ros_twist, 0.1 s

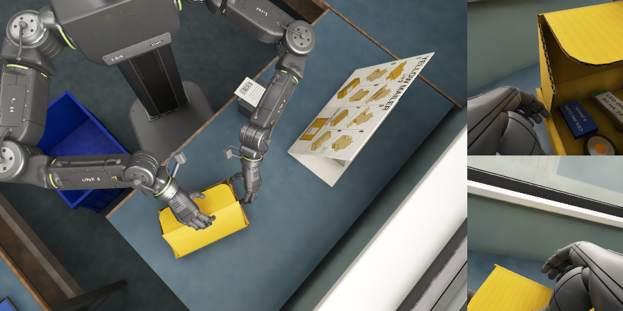R 602 1 228, 15 48 -87, 99 0 17, 52, tips 12 7 105, 18 72 105, 4 72 105, -11 72 102, -23 74 92. L 577 101 90, 0 -53 -85, -100 -6 4, 54, tips 13 -6 105, 18 -72 105, 3 -73 105, -11 -73 102, -23 -75 92. Base. Camera 704 26 1045, -24 11 -96, 41 91 1

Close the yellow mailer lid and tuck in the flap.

right_twist: {linear: {x: 0.000, y: 0.000, z: 0.000}, angular: {x: 0.00, y: 0.00, z: 0.00}}
right_gripper: {position: 0.052}
right_thumb: {thumb_x: 0.000, thumb_y: 0.000, thumb_z: 0.000}
right_index: {index_x: 0.000, index_y: 0.000, index_z: 0.000}
right_middle: {middle_x: 0.000, middle_y: 0.000, middle_z: 0.000}
right_ring: {ring_x: 0.000, ring_y: 0.000, ring_z: 0.000}
right_little: {little_x: 0.000, little_y: 0.000, little_z: 0.000}
left_twist: {linear: {x: 0.000, y: 0.000, z: 0.000}, angular: {x: 0.00, y: 0.00, z: 0.00}}
left_gripper: {position: 0.054}
left_thumb: {thumb_x: 0.000, thumb_y: 0.000, thumb_z: 0.000}
left_index: {index_x: 0.000, index_y: 0.000, index_z: 0.000}
left_middle: {middle_x: 0.000, middle_y: 0.000, middle_z: 0.000}
left_ring: {ring_x: 0.000, ring_y: 0.000, ring_z: 0.000}
left_little: {little_x: 0.000, little_y: 0.000, little_z: 0.000}
cmd_vel: {linear: {x: 0.000, y: 0.000}, angular: {z: 0.00}}
